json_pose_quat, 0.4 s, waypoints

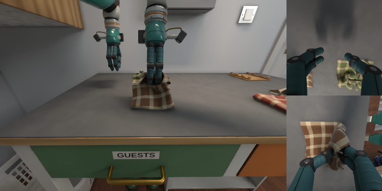R 493 -31 257, -20 1 -98, -98 3 20, 0, tips 0 -5 142, 12 7 145, -12 7 145. L 689 126 267, 0 0 -100, 100 -6 1, 49, tips 0 34 145, 12 -32 147, -12 -33 146. Base. Head 0 25. Camera 191 0 344, 91 0 -42, 0 -100 0
{"right": {"position": [0.493, -0.031, 0.257], "rotation": [0.068, 0.691, -0.716, -0.073], "gripper": 0.000, "thumb": [0.000, -0.005, 0.142], "index": [0.012, 0.007, 0.145], "middle": [-0.012, 0.007, 0.145]}, "left": {"position": [0.689, 0.126, 0.267], "rotation": [0.003, 0.729, 0.684, 0.000], "gripper": 0.049, "thumb": [0.000, 0.034, 0.145], "index": [0.012, -0.032, 0.147], "middle": [-0.012, -0.033, 0.146]}, "base": [0.000, 0.000, 0.000], "head": [0.000, 0.436]}

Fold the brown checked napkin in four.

{"right": {"position": [0.517, -0.032, 0.239], "rotation": [0.102, 0.687, -0.712, -0.110], "thumb": [0.000, 0.011, 0.133], "index": [0.012, -0.008, 0.137], "middle": [-0.012, -0.007, 0.138]}, "left": {"position": [0.689, 0.125, 0.267], "rotation": [0.003, 0.729, 0.685, 0.001], "index": [0.012, -0.033, 0.147]}}
